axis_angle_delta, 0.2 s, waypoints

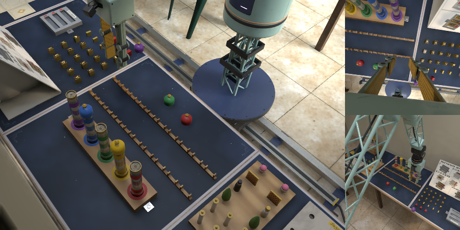R 787 21 161, 2 1 -100, 0 -100 -1, 51. Base. Camera 1202 711 896, -43 -43 -79, -75 66 5

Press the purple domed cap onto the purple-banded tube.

position: -4.4 -2.9 -1.6; rotation: -0.38 0.92 -0.03 1.1
base: 0.0 0.0 0.0
